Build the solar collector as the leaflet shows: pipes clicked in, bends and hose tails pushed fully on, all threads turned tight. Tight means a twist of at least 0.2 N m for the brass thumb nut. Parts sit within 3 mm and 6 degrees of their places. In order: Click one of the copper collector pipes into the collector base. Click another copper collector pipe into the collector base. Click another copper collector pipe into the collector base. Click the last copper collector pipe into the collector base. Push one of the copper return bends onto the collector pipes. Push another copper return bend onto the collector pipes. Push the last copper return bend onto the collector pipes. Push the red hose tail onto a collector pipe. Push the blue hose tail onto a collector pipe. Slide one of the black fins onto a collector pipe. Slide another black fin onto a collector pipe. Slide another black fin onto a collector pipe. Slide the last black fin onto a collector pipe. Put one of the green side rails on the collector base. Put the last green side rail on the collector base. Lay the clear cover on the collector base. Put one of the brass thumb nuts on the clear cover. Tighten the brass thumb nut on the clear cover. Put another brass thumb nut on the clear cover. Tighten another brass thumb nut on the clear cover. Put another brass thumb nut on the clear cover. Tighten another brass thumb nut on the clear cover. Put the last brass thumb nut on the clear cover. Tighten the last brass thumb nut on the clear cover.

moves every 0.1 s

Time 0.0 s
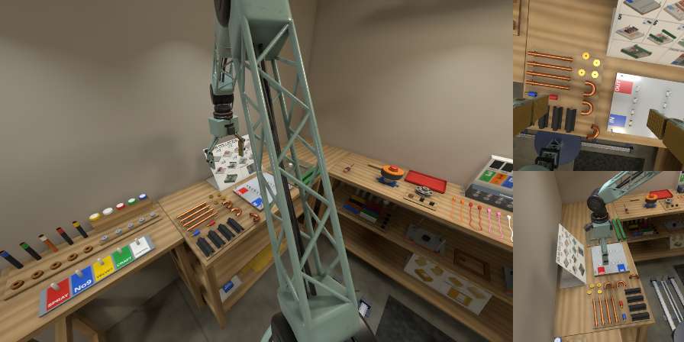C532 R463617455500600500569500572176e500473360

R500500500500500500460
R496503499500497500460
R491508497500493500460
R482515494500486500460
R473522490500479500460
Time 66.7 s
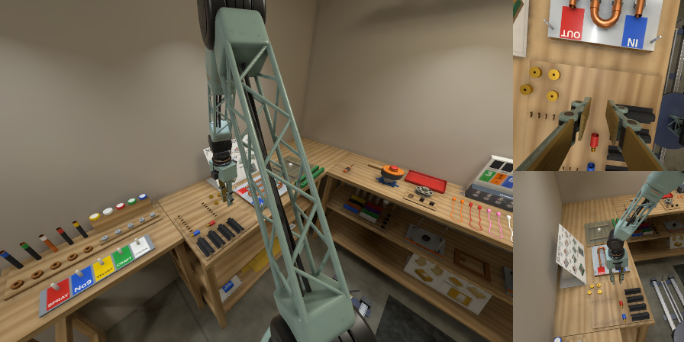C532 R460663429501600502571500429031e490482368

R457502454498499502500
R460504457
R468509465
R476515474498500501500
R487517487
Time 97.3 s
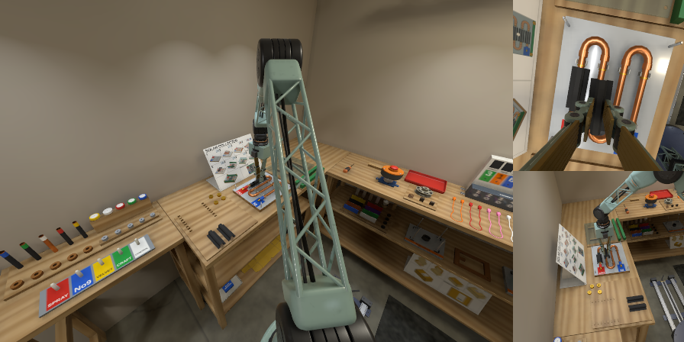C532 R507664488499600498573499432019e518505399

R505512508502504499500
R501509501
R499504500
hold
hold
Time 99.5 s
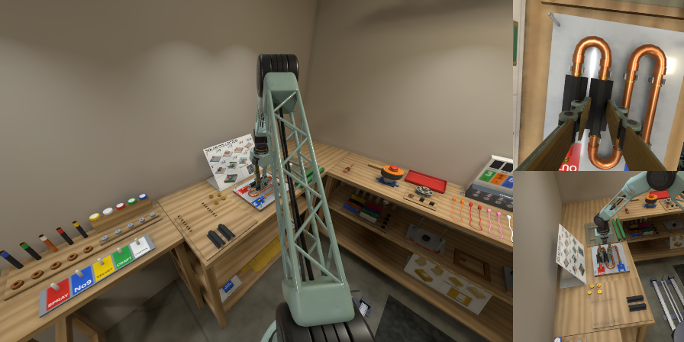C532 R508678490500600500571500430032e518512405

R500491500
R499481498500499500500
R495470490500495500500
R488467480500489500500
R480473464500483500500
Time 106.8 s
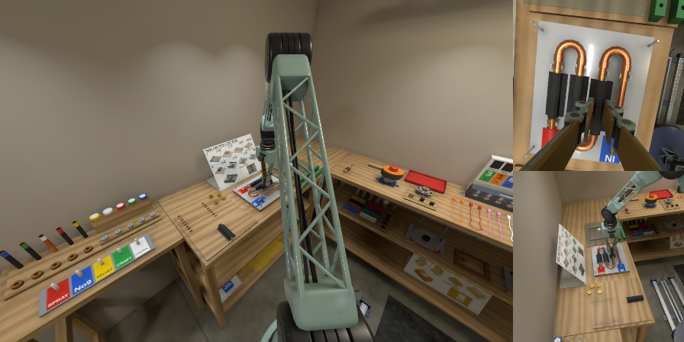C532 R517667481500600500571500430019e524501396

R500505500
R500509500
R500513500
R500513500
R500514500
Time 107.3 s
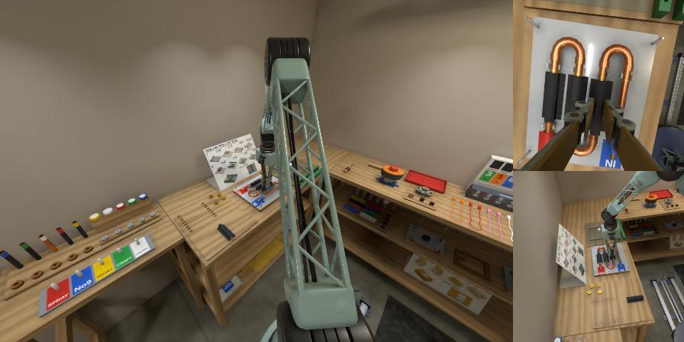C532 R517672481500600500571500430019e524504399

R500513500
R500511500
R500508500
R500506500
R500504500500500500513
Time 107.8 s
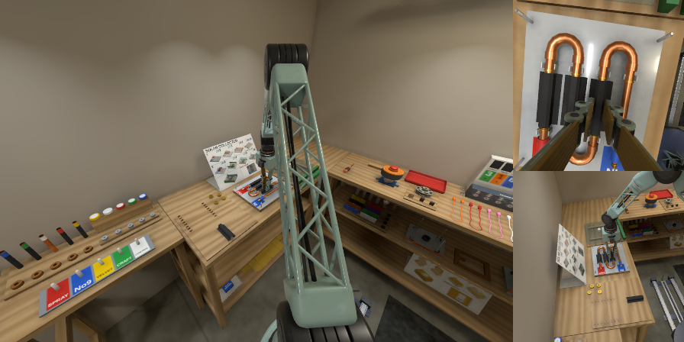C532 R517677481500600500571500430019e523507401

hold
R500502500
hold
hold
hold
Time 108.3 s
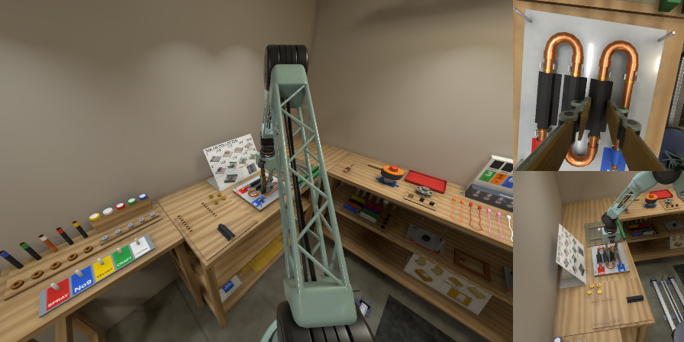C532 R517678481500600500571500430032e523507401

hold
hold
R500491500
R499481499500499500500
R494470492500494500500
R488467483500488500500
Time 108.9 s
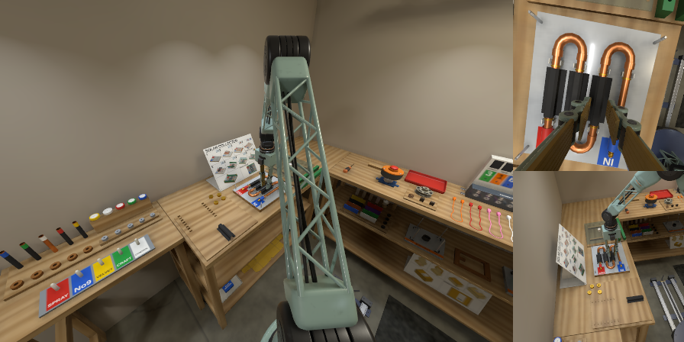C533 R515669479500600500575500434032e523502397

R479473468500481500500
R472484456499476500500
R467495450499473500500
R466498448499473500500
R466500448498473500500
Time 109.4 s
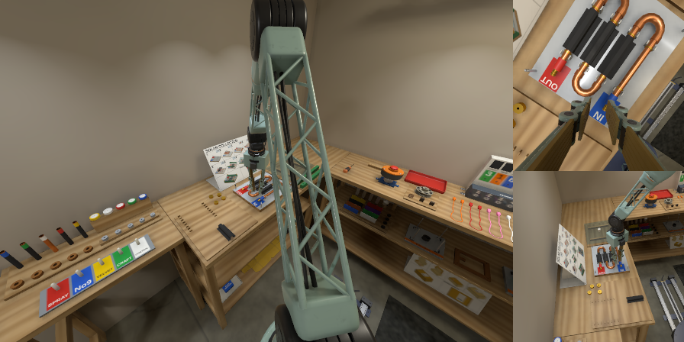C532 R500663455500600502596500474032e515487382

R467500449498473500500
R467500449498473500500
R467500449498473500500
R466501449497473501500
R466501449497473501500
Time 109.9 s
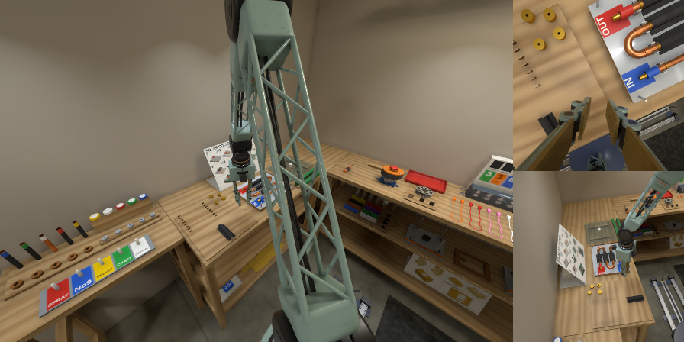C532 R483663427501600501597499524032e503479369

R466500449498473501500
R466501449498473500500
R469503451498475500500
R471506456498477501500
R478511465497482501500
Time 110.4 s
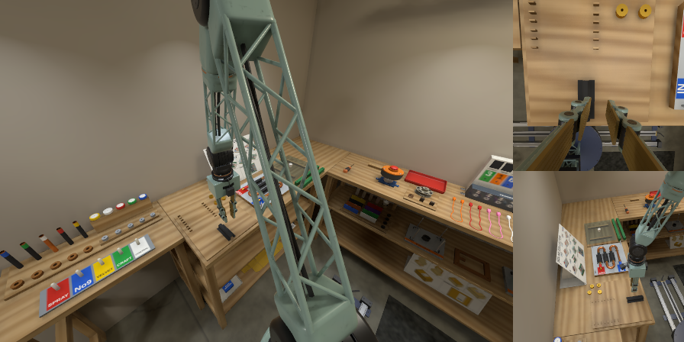C532 R467664402501600502576498564032e491473356

R484515476497487501500
R492516488498493501500
R498513496
R500507500
R500502501499500501500
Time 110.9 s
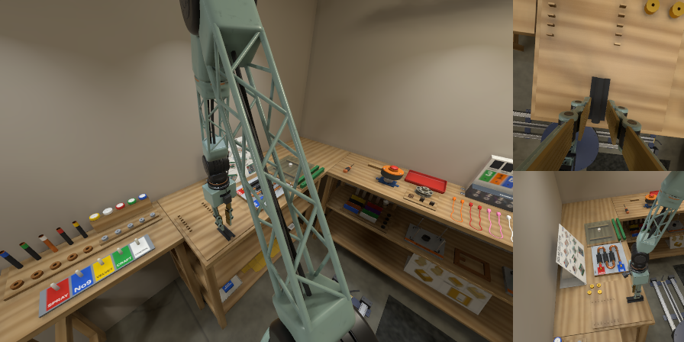C532 R464670397501600500570499571032e485476358

R500500500
hold
R500502500
R500508501
R499516501
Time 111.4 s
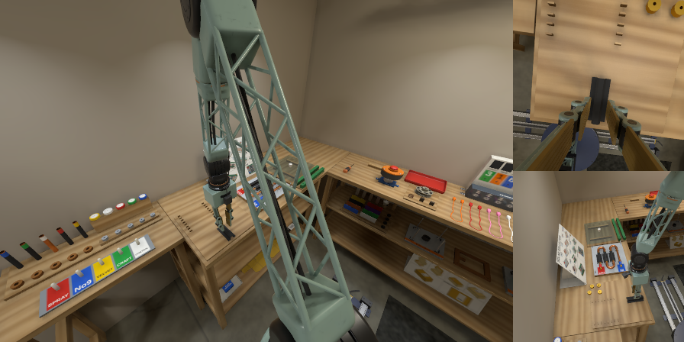C532 R464673398500600500570500571032e485477359

R499521501
R499521500
R500517500500499501500
R500511500500499501468
R501505500
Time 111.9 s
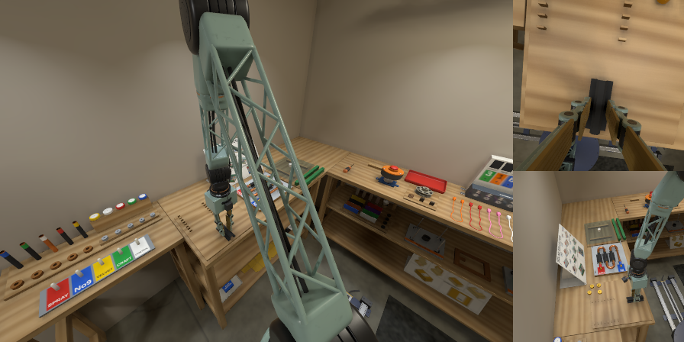C532 R464681398500600499569501572030e481484367

R500503500
R500501500
hold
hold
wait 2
R500492500
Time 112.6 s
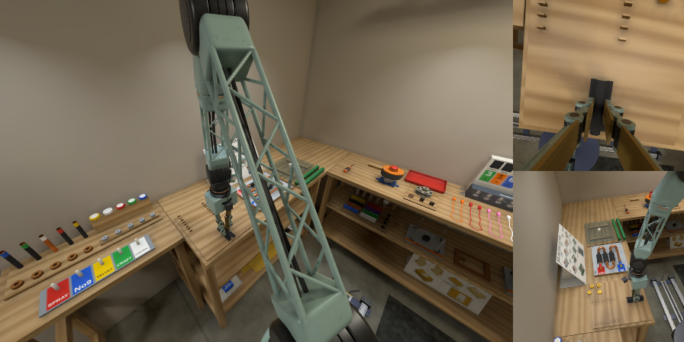C532 R464682398500600499570501572019e481484367

R500482500500502500500
R503468503500506500500
R508460510500512500500
R520463522499519499500
R530474535499524499500
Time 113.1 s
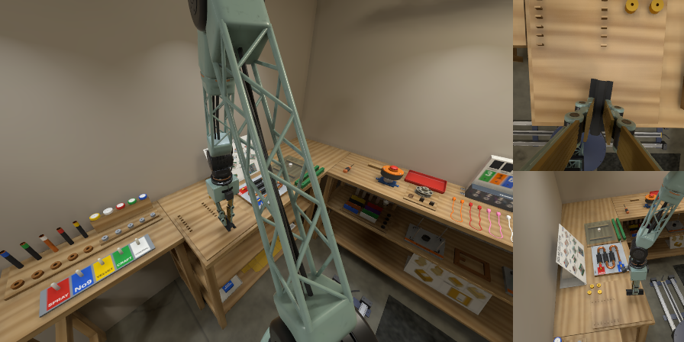C532 R467666402499600500581500559019e491474358

R537488545499526499500
R541496546500526499500
R541501547502526499500
R541501547502527498500
R541500547502527498500
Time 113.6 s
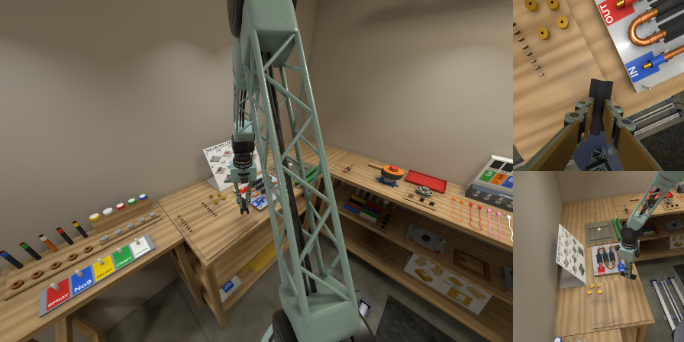C532 R487662427498600498599502514019e506477368

R540501547501526498500
R541501547502526498500
R541502547502527498500
R540502547502527498500
R540501547502526499500
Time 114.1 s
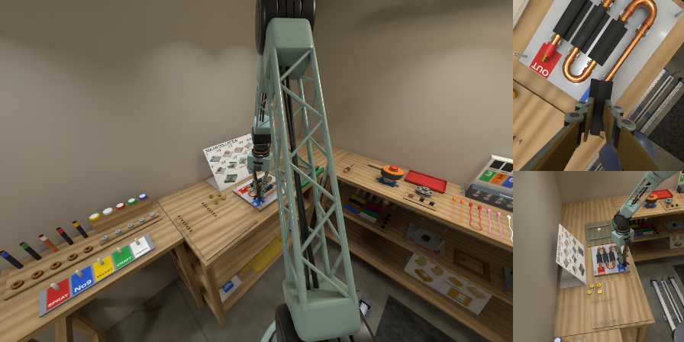C532 R508662451499600498594501465019e519485380

R538502544502525499500
R535504541502523499500
R529508534502519498500
R522510526501514498500
R512512515502509498500
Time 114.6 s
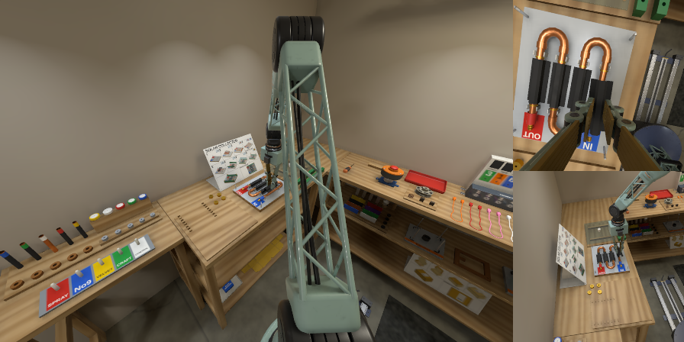C532 R525664471499600498574500433019e529494391

R504512505502505499500
R500508500
hold
hold
hold
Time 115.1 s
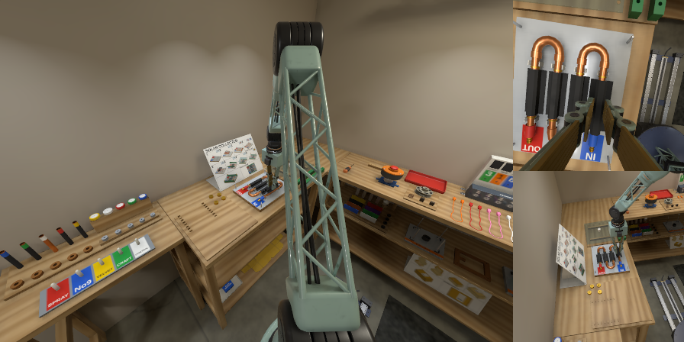C532 R526668472500600500571500430019e529496392

R500504500
R500508500
R500512500
R500513500
R500514500
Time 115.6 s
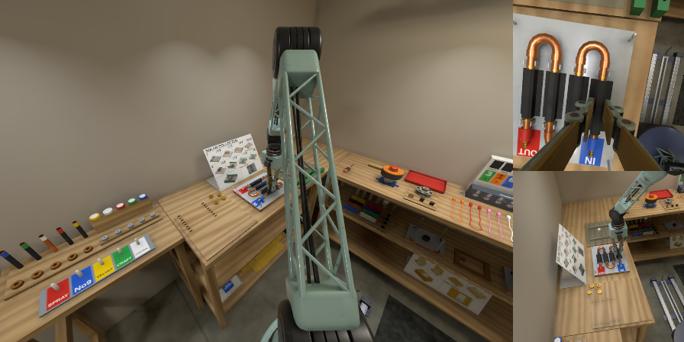C532 R526672472500600500571500430019e529499395

R500513500
R500511500
R500508500
R500506500
R500504500500501500513
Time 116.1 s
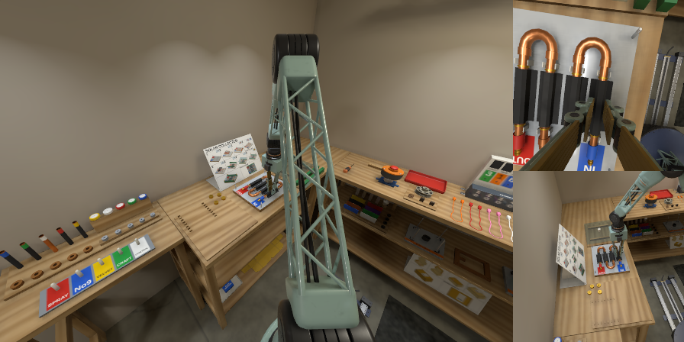C532 R526677472500600500571500430019e529502397

hold
R500502500
hold
hold
hold
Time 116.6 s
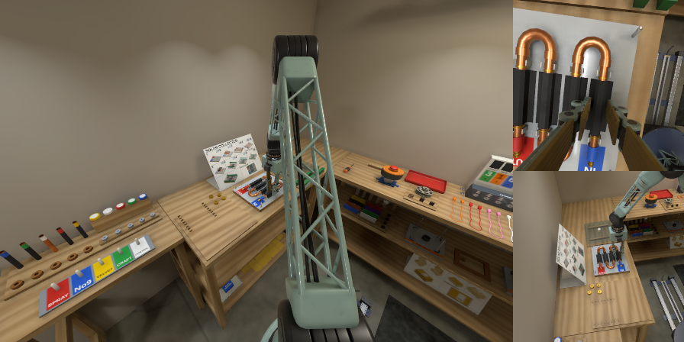C532 R526678472500600500571500429032e529502398

hold
hold
R500491500
R501482500500499500495
R508471503
R518467509
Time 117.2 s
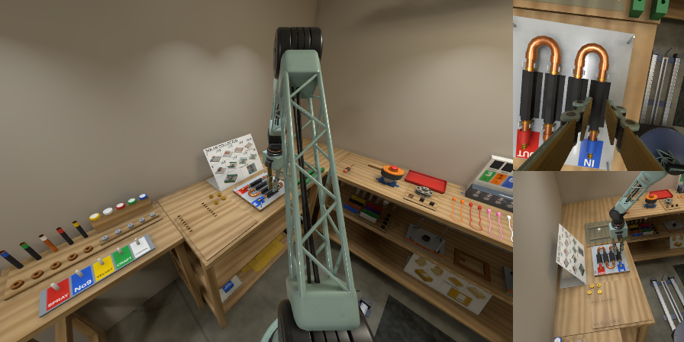C532 R528669473500600500571500430027e530498394

R533473516499499500500
R545485521
R550495524499499500500
R548498522
R539501518501499499500
